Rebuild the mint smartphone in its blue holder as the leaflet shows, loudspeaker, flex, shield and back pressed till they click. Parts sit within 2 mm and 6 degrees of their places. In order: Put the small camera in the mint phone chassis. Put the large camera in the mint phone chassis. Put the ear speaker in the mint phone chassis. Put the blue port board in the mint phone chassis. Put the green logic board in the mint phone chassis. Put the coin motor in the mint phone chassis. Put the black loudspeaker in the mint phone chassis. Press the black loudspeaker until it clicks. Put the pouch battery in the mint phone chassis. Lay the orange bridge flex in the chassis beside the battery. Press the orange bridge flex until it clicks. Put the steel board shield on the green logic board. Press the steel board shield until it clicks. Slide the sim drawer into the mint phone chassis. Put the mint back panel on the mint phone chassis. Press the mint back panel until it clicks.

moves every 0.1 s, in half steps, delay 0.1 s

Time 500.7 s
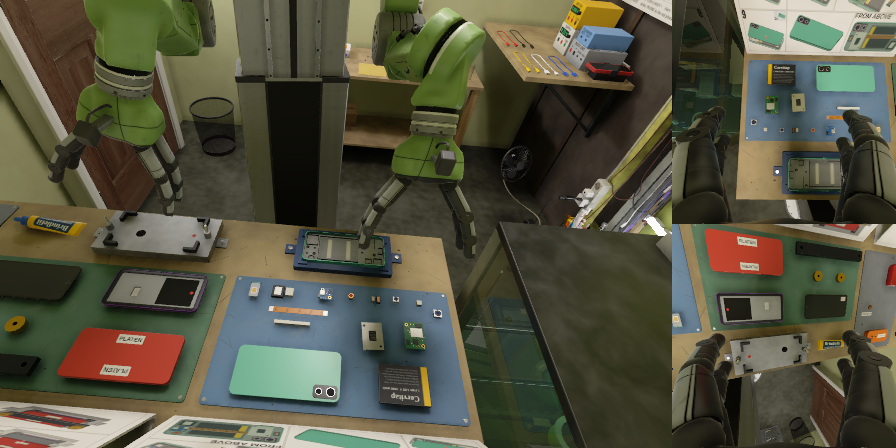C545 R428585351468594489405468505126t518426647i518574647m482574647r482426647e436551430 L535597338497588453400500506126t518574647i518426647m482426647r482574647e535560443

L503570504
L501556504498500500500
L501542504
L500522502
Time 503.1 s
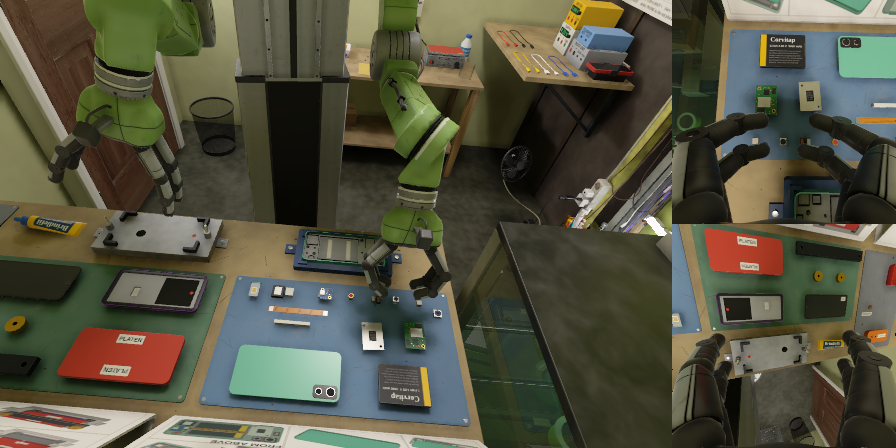C545 R428585351468594490405468505126t518426647i518574647m482574647r482426647e436551430 L536622335497588452400500506033t518529631i518480631m482480631r482520631e535566442

L500512500t500493499i500505500m500505500r500495500
L500512500t500490500
L500510502t500498499i500503498m500503498r500497498
L500510502t500492496i500514493m500514493r500486493
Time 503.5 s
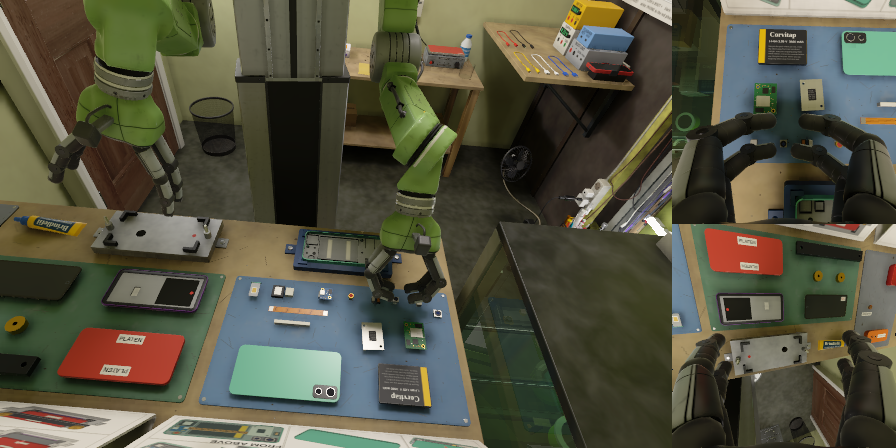C545 R428585351468594490405468505126t518426647i518574647m482574647r482426647e436551430 L536625335497588452400500506019t518520630i518485630m482485630r482515630e535567441

L500508502t500496500i500501500m500501500r500499500
L500508500t500495501i500497502m500497502r500503502
L500508500t500498502
L500506502
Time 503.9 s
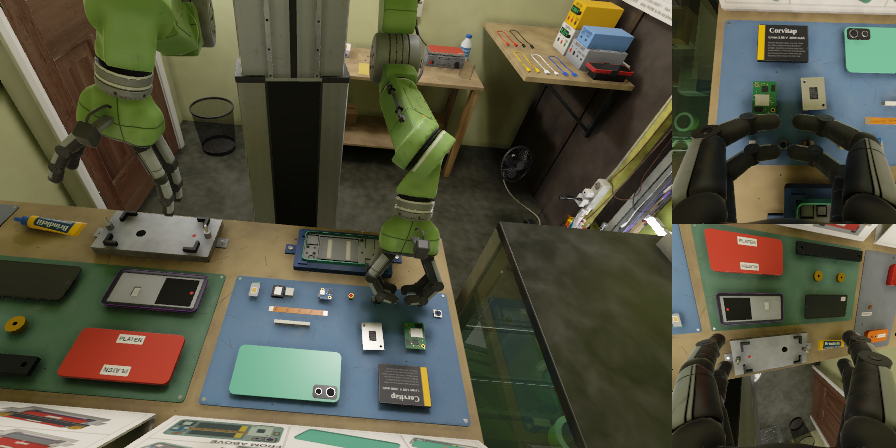C545 R428585351468594490405468505126t518426647i518574647m482574647r482426647e436551430 L536627335497588452400500506012t518515630i518487630m482487630r482513630e535567441

hold
L498500502
Le499508504
hold
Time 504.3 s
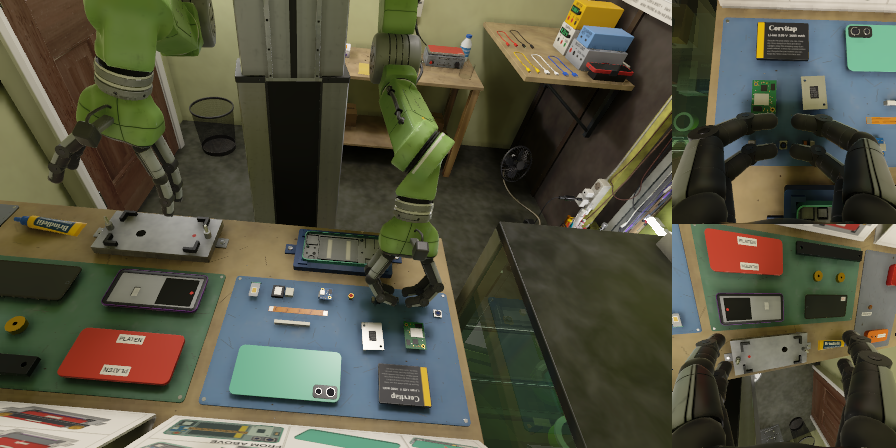C545 R428585351468594490405468505126t518426647i518574647m482574647r482426647e436551430 L536627335497588452400500506013t518514630i518486630m482486630r482514630e535568441

hold
L502510502500498500500
L502518502
L500518502
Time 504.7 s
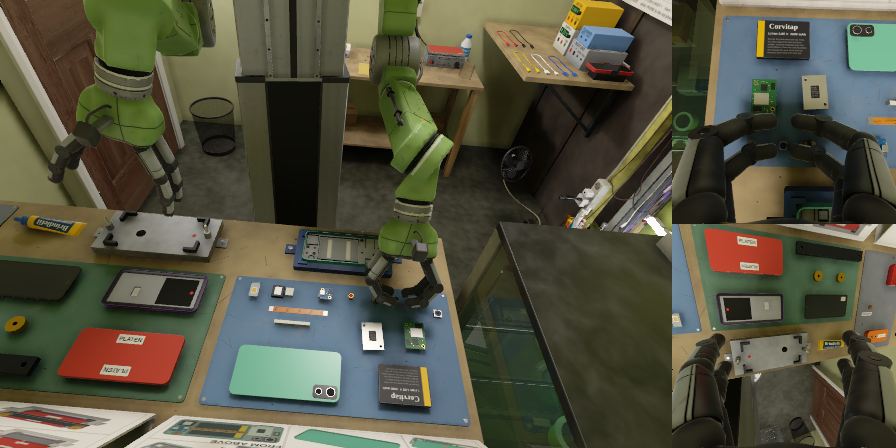C545 R428585351468594490405468505126t518426647i518574647m482574647r482426647e436551430 L536629335497588452400500505013t518514630i518486630m482486630r482514630e535568441

L500512500
L500508500
hold
hold
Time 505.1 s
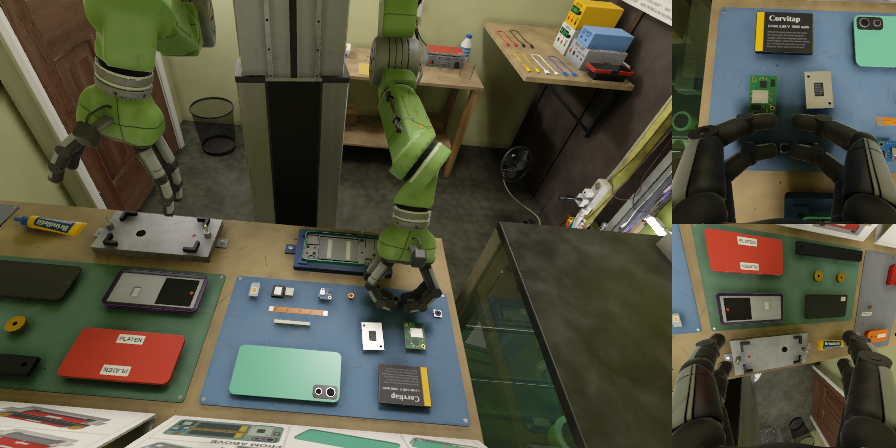C545 R428585351468594490405468505126t518426647i518574647m482574647r482426647e436551430 L536631335497588452400500505013t518514630i518486630m482486630r482514630e535569441

hold
Lt500494500i500504500m500504500r500496500
hold
Lt500495500i500505500m500505500r500495500
Lt500496500i500505500m500505500r500495500
Li500505500m500502500r500498500
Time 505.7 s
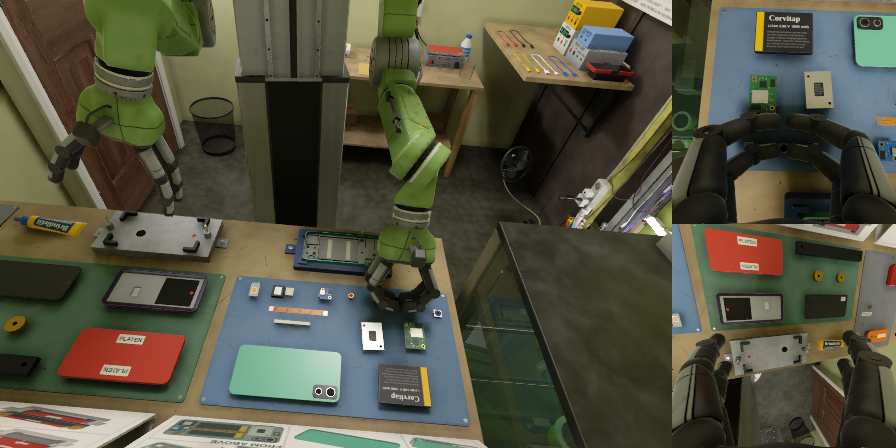C545 R428585351468594490405468505126t518426647i518574647m482574647r482426647e436551430 L536631335497588452400500505003t518508630i518490630m482489630r482511630e535569441

Lt500497500i500505500m500499500r500501500
L500496502t500500499i500501499m500503498r500497498
L498486502i500502498m500504498r500496498
L495478507
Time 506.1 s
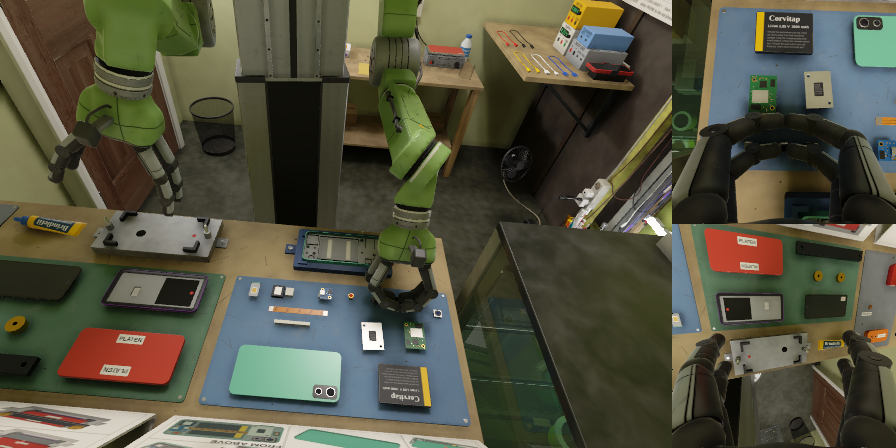C545 R428585351468594490405468505126t518426647i518574647m482574647r482426647e436551430 L536631335497588452400500505000t518507631i518493631m482490631r482510631e535568441

L491478516t500499498i500503498m500505497r500495497
L491486518t500499499i500501499m500504498r500496498
hold
L499498504
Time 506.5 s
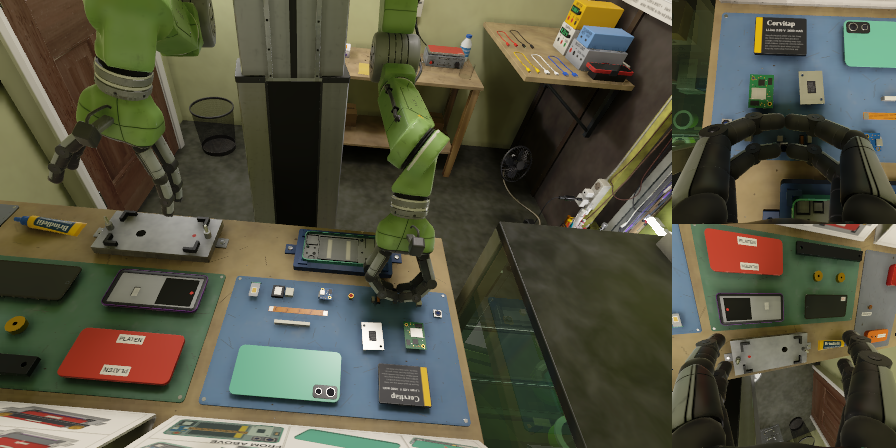C545 R428585352468594490405468505126t518426647i518574647m482574647r482426647e436551430 L535627337497588452400500505000t518507630i518493630m482490631r482510631e535567444

hold
hold
L493494516
L482490534
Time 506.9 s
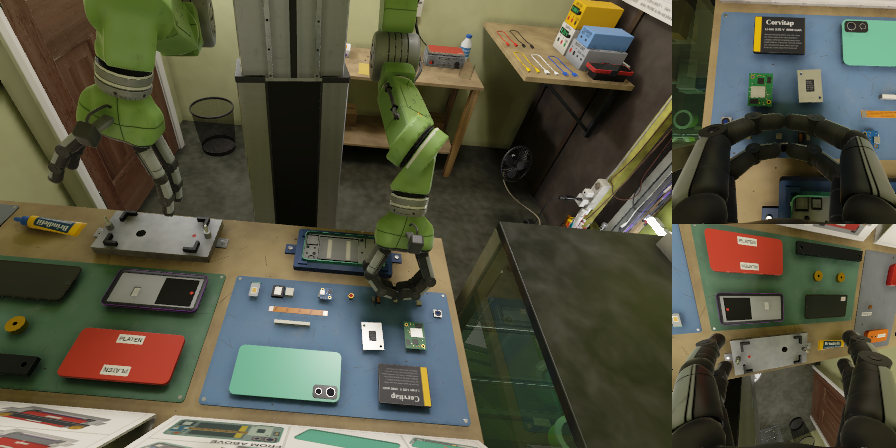C545 R428585351468594490405468505126t518426647i518574647m482574647r482426647e436551430 L534627338497588452400500505000t518507630i518493630m482490631r482510631e535567445

L473490550
L468494557
L470500557
L475506550
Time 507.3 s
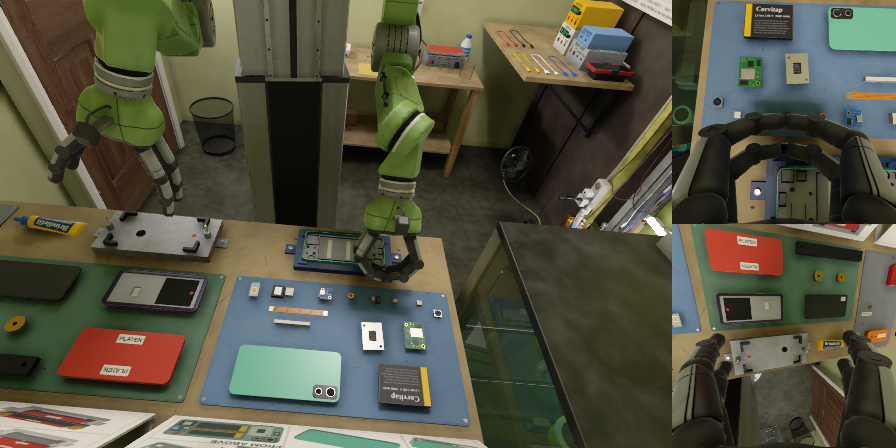C545 R428585352468594490405468505126t518426647i518574647m482574647r482426647e436551430 L529625348498588452400500505000t518507630i518493630m482490631r482510631e537564456

L480512536
L484514525
L492510514
hold
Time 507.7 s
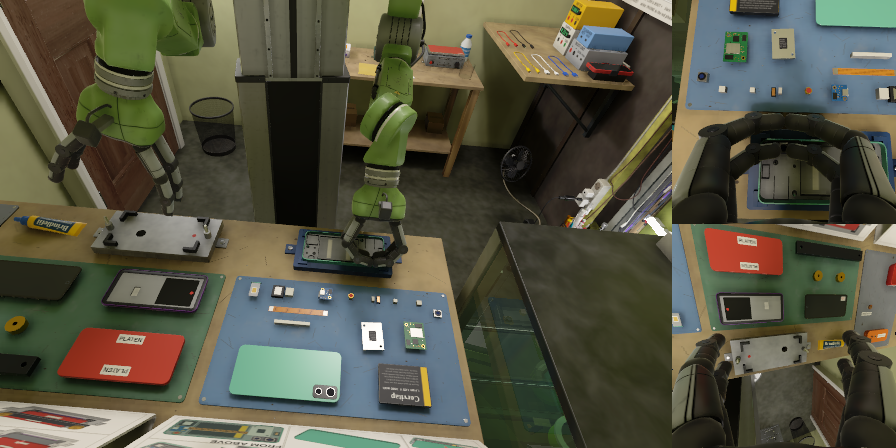C545 R428585352468594490405468505126t518426647i518574647m482574647r482426647e436551430 L525628355498588452400500505000t518507630i518493630m482490631r482510631e539563461

hold
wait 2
L500500498
hold
hold
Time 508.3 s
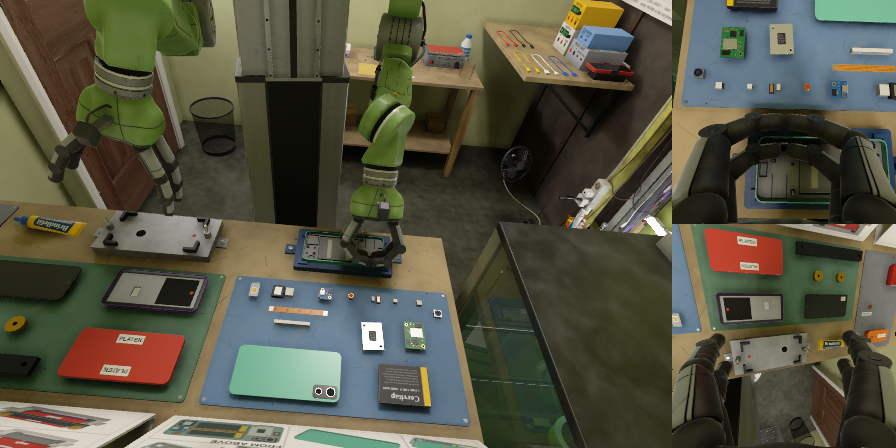C545 R428585352468594490405468505126t518426647i518574647m482574647r482426647e436551430 L525628355497588452400500505000t518507630i518493630m482490631r482510631e539564460

hold
L498508502
L499514504
hold
L500504502
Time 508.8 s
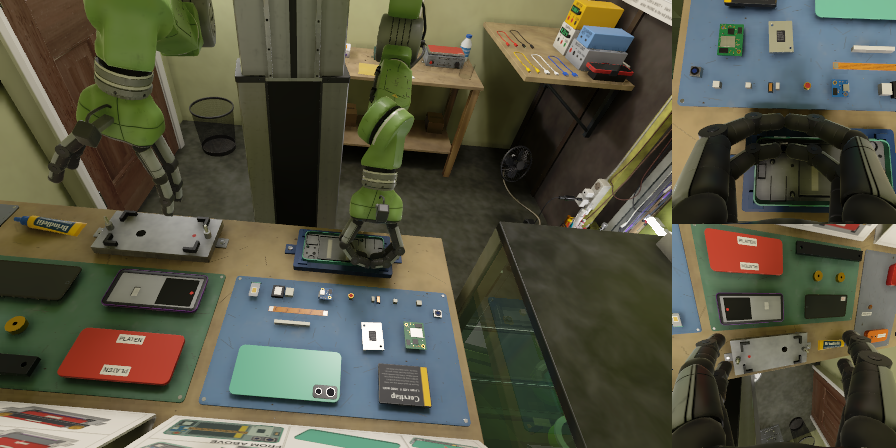C545 R428585352468594490405468505126t518426647i518574647m482574647r482426647e436551430 L525630355497588452400500505000t518507630i518493630m482490631r482510631e539564460

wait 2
Lt500501500
Lt500503500i500497500m500501499r500499499
Lt500506501i500494501m500497500r500503500
Lt500506501i500493501m500496500r500504500
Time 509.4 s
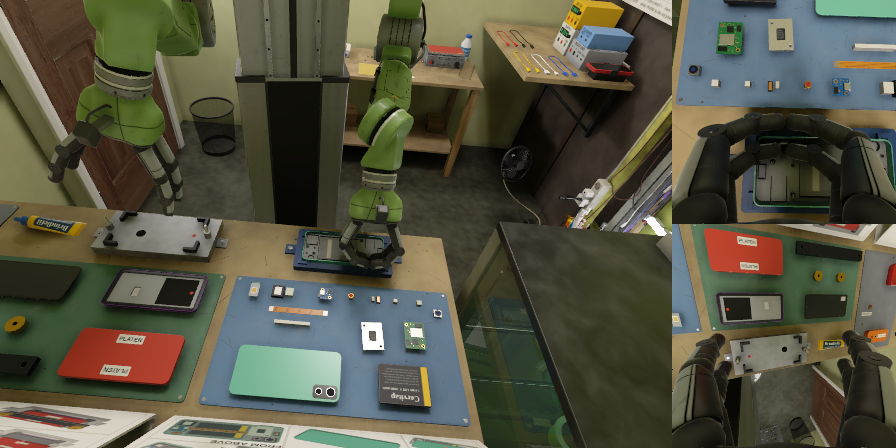C545 R428585352468594489405468505126t518426647i518574647m482574647r482426647e436551430 L525630355497588452400500505004t518510630i518491630m482489630r482511630e539564460

hold
Lm500496501r500504501
Lr500501500
Lm500496501
L500494500e500506502
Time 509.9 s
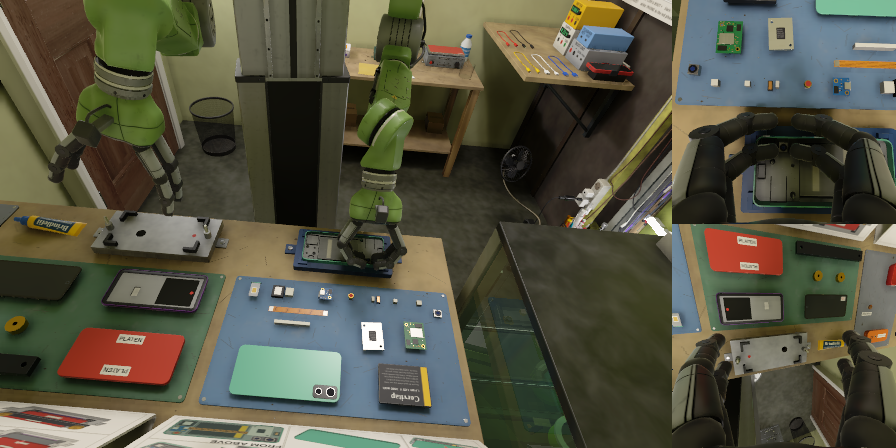C545 R428585352468594489405468505126t518426647i518574647m482574647r482426647e436551430 L525630355497588452400500505012t518514631i518486631m482486630r482515631e539564460

L500482500m500497502e501506504
Re500500500 L500478500m500500501e501506504
Lm500502500
hold
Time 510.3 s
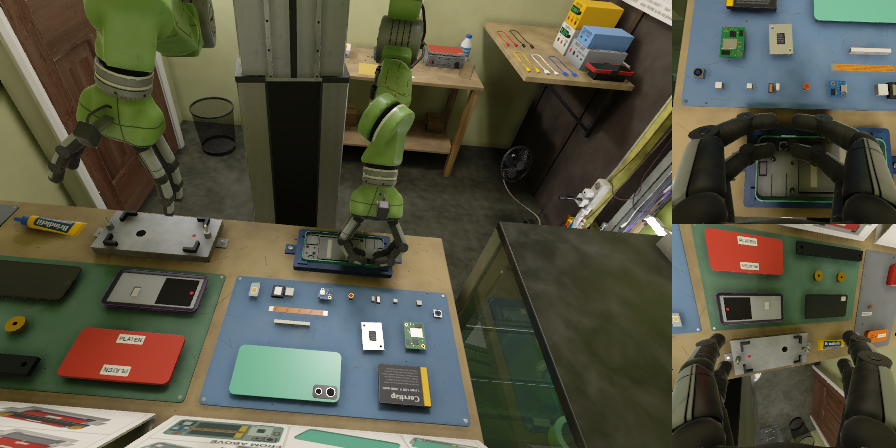C545 R428585352468594490405468505126t518426647i518574647m482574647r482426647e436551430 L525627355497588452400500505013t518514631i518486631m482484631r482514630e539565461

hold
hold
L505494495503514495500t500502500i500498500m500498500r500502500
Re500498500 L510488488508528490500e487514476
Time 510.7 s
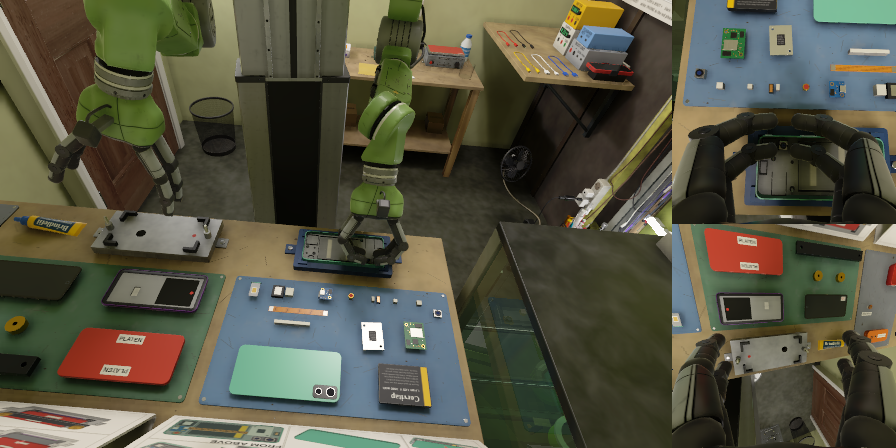C545 R428585352468594490405468505126t518426647i518574647m482574647r482426647e436551430 L525627355497588452400500506013t518514631i518486631m482485631r482515630e539565461

L513488483510534488500e485516466
L515492481510534488500e487510462
L517494481510536488500e488504459
L519494480510536488500e492504457
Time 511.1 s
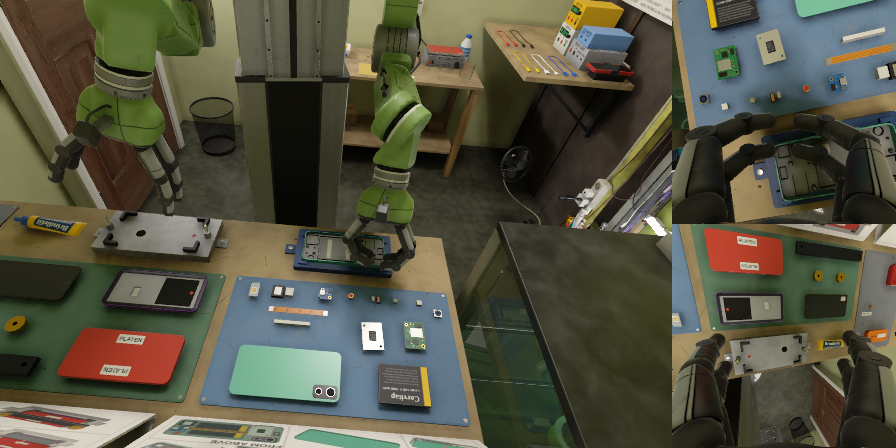C545 R428585352468594490405468505126t518426647i518574647m482574647r482426647e436551430 L528625351494592460406508534016t518516631i518484631m482484631r482516631e536568453

L521494480510536490500e493504454
L523496479511536492500e495504452
L523498479509536492500e497502452
L523498479509536492500e501502453
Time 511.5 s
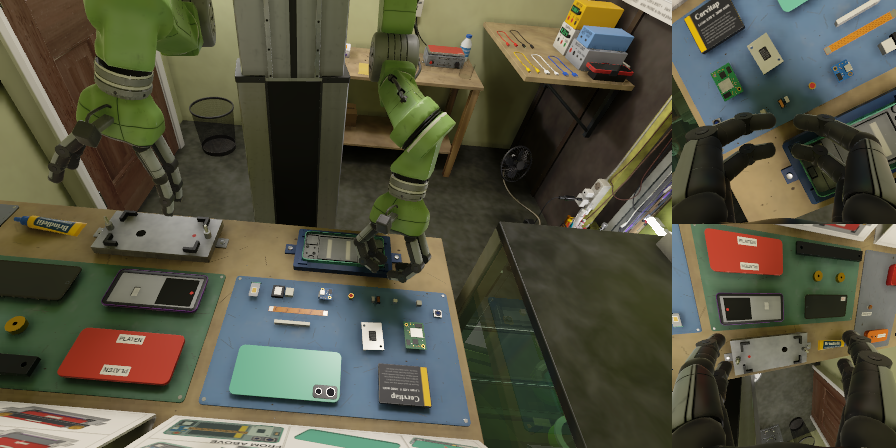C545 R428585352468594489405468505126t518426647i518574647m482574647r482426647e436551430 L532624347490595469419511558016t518516631i518484631m482483631r482516631e535568443

L523498481509536492500e503502453
L525500481507536493500e505500452
L525500479507538495500e507500452
L525500479507538497500e509498450
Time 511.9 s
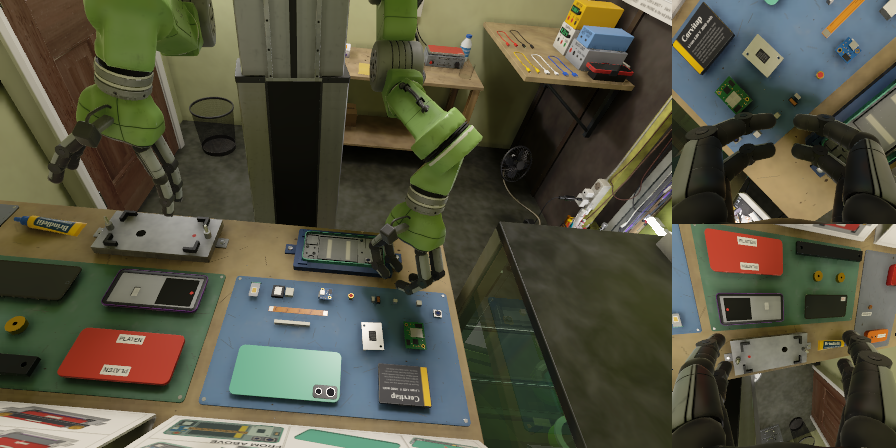C545 R428585351468594489405468505126t518426647i518574647m482574647r482426647e436551430 L537625343488597478439510578016t518516631i518484631m482483631r482516631e536569433

L525502481507538497500e509498451
L525502483507536497500e512496453
L523502483506536497500e512496453
L523504483506538499500e514496455
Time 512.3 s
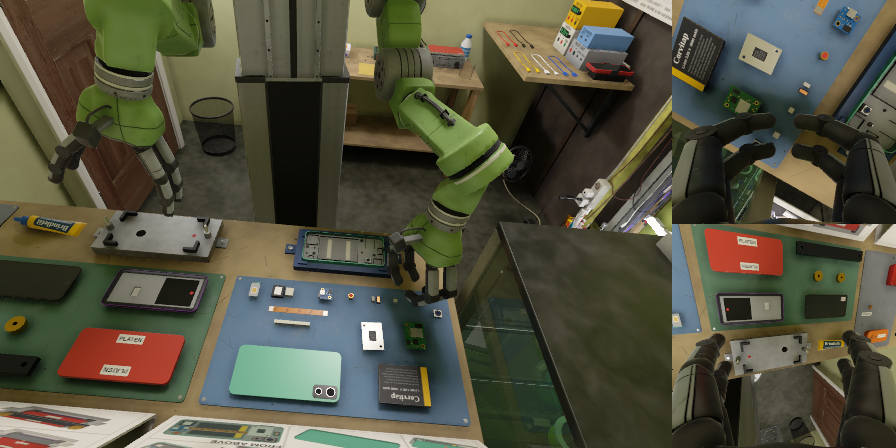C545 R428585351468594490405468505126t518426647i518574647m482574647r482426647e436551430 L542625339484598486463507593016t518516631i518484631m482483631r482516631e538568423

Re500500500 L524506485506538499500e514498453
L524506485506538499500
L522506488506538501500
L521508490504536501500
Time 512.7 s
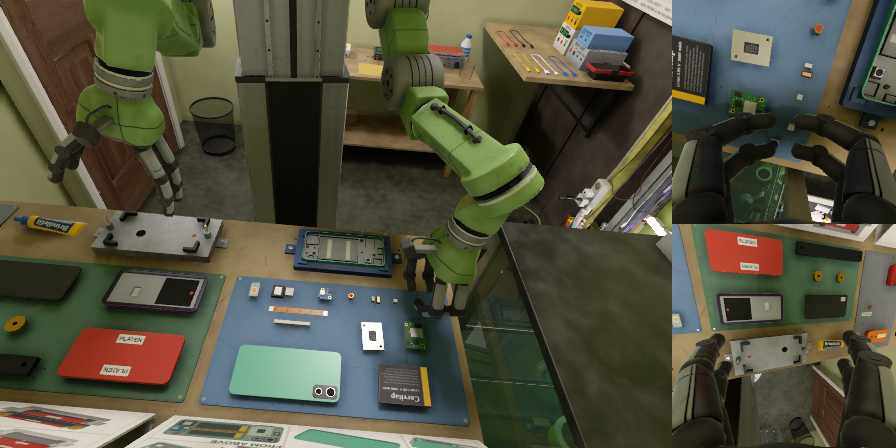C545 R428585351468594490405468505126t518426647i518574647m482574647r482426647e436551430 L547627336482598496491502600016t518516631i518484631m482483631r482516631e541567413

L517512491505534503500
L513514495505530503500
L508508499502518502500
hold
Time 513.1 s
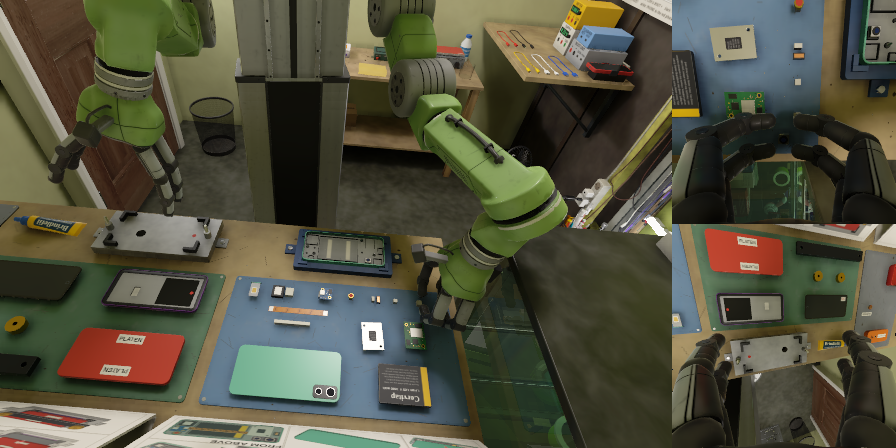C545 R428585351468594490405468505126t518426647i518574647m482574647r482426647e436551430 L550630334479598503511499599016t518516631i518484631m482483631r482516631e543566407

hold
hold
hold
L498510500498500498500
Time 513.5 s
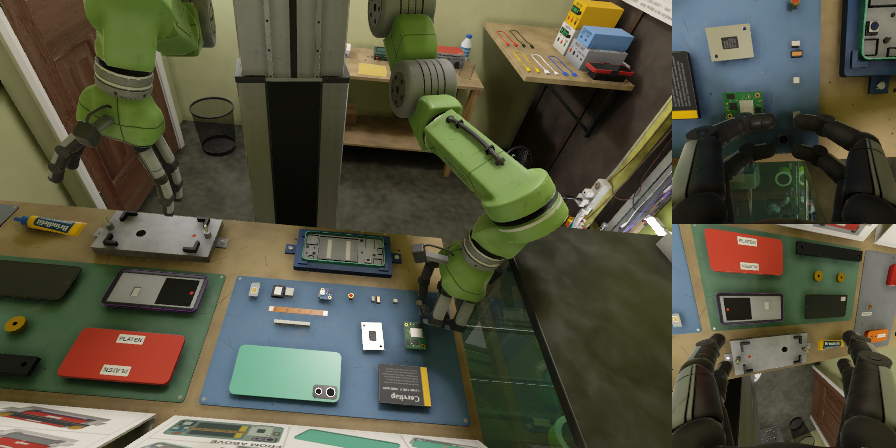C545 R428585352468594490405468505126t518426647i518574647m482574647r482426647e436551430 L550630334480598503511500599016t518516631i518484631m482483631r482516631e543566407

L498522500
L498524502
L498516502
L498508502
